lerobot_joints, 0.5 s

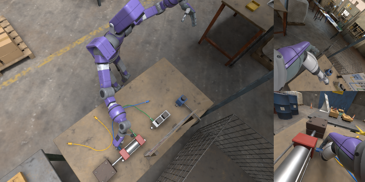R joints 60 39 -4 48 -6 -72 96, 538 -638 52, 35 -11 -93, -29 -96 1, 0, tips 9 52 118, 13 75 126, 6 46 62, -10 43 56. L joints 83 73 -8 103 89 -91 94, 463 350 515, 43 -78 -45, -73 -60 33, 96, tips 15 12 123, 21 -106 124, 4 -106 125, -13 -107 122. Torso joints 480. Base. Camera 628 -702 1404, -17 36 -92, 83 56 6
{"right_j1.pos": 60.4, "right_j2.pos": 39.0, "right_j3.pos": -3.9, "right_j4.pos": 47.9, "right_j5.pos": -5.7, "right_j6.pos": -72.3, "right_j7.pos": 96.0, "right_grip.pos": 0, "right_thumb_x.pos": 9.2, "right_thumb_y.pos": 51.8, "right_thumb_z.pos": 117.8, "right_index_x.pos": 13.5, "right_index_y.pos": 74.6, "right_index_z.pos": 126.5, "right_middle_x.pos": 6.2, "right_middle_y.pos": 45.7, "right_middle_z.pos": 62.2, "right_ring_x.pos": -10.0, "right_ring_y.pos": 43.4, "right_ring_z.pos": 55.8, "left_j1.pos": 83.4, "left_j2.pos": 73.1, "left_j3.pos": -8.5, "left_j4.pos": 102.9, "left_j5.pos": 88.7, "left_j6.pos": -90.7, "left_j7.pos": 94.2, "left_grip.pos": 100, "left_thumb_x.pos": 15.0, "left_thumb_y.pos": 12.0, "left_thumb_z.pos": 123.1, "left_index_x.pos": 21.1, "left_index_y.pos": -105.6, "left_index_z.pos": 124.2, "left_middle_x.pos": 4.0, "left_middle_y.pos": -106.2, "left_middle_z.pos": 125.3, "left_ring_x.pos": -12.6, "left_ring_y.pos": -106.9, "left_ring_z.pos": 121.5, "t1.pos": 479.8, "forward.pos": 0.0, "left.pos": 0.0, "turn_left.pos": 0.0}

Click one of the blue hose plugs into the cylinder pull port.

{"right_j1.pos": 58.6, "right_j2.pos": 39.7, "right_j3.pos": -2.9, "right_j4.pos": 49.8, "right_j5.pos": -4.2, "right_j6.pos": -70.8, "right_j7.pos": 95.3, "right_grip.pos": 0, "right_thumb_x.pos": 9.0, "right_thumb_y.pos": 50.1, "right_thumb_z.pos": 117.8, "right_index_x.pos": 13.6, "right_index_y.pos": 76.2, "right_index_z.pos": 126.4, "right_middle_x.pos": 6.1, "right_middle_y.pos": 45.7, "right_middle_z.pos": 62.2, "right_ring_x.pos": -9.9, "right_ring_y.pos": 43.4, "right_ring_z.pos": 55.9, "left_j1.pos": 83.4, "left_j2.pos": 73.1, "left_j3.pos": -8.5, "left_j4.pos": 102.9, "left_j5.pos": 88.7, "left_j6.pos": -90.6, "left_j7.pos": 94.1, "left_grip.pos": 100, "left_thumb_x.pos": 15.0, "left_thumb_y.pos": 12.0, "left_thumb_z.pos": 123.1, "left_index_x.pos": 21.1, "left_index_y.pos": -105.6, "left_index_z.pos": 124.2, "left_middle_x.pos": 3.9, "left_middle_y.pos": -106.2, "left_middle_z.pos": 125.3, "left_ring_x.pos": -12.6, "left_ring_y.pos": -106.9, "left_ring_z.pos": 121.5, "t1.pos": 480.0, "forward.pos": 0.2, "left.pos": 0.1, "turn_left.pos": 0.1}
